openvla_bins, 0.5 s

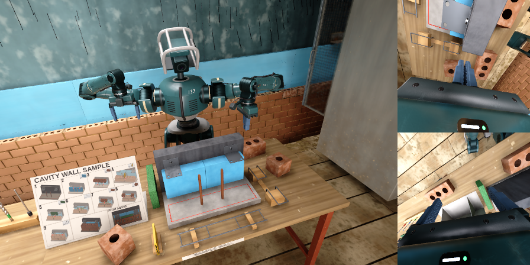R -365 -77 1082, 8 86 50, 100 -7 -5, 110. L 230 -27 1024, 8 86 51, -31 -46 83, 4. Base. Camera 1555, -7 -86 -51

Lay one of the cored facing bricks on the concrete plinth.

128 128 128 128 128 128 255 93 125 138 133 187 163 16 128 128 128
